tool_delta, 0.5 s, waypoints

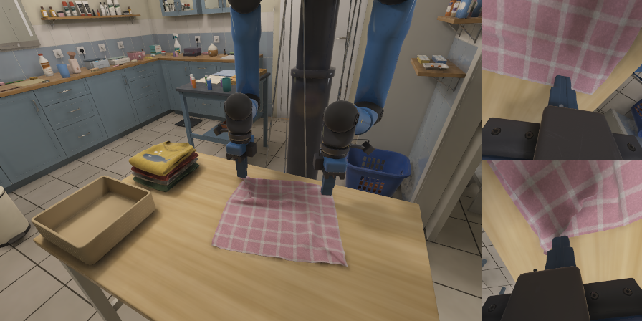R -17 436 622, 0 100 0, -46 0 -89, 0. L 226 438 523, 0 100 0, 13 0 99, 0. Base. Camera 1284, -3 53 85, 100 5 0

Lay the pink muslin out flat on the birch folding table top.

R502508510500500500505 L498489510500500507503 B500500500
